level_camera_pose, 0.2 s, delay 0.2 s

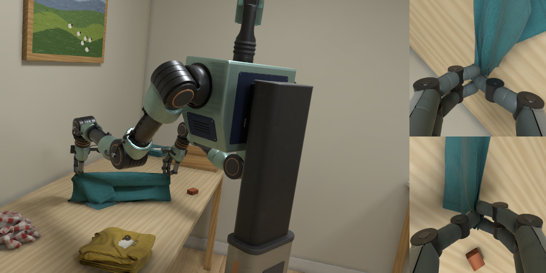R -107 520 1674, -31 93 22, -52 -35 78, 0, tips 0 -6 143, 12 6 145, -12 7 145. L -456 504 1510, -18 89 41, 36 45 -82, 0, tips 0 5 142, 12 -5 145, -12 -6 145. Base. Camera 646, 2 19 98, 99 -12 0
R473630668469593522448465578000t500500500i500500500m500500500 L386626627482589541536545418000t500500500i500500500m500500500 B500500500

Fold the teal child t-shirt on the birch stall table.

R470625676469590530450457575000t500518490i500486492m500484492 L383621635480586548535552422000t500482489i500514493m500516492
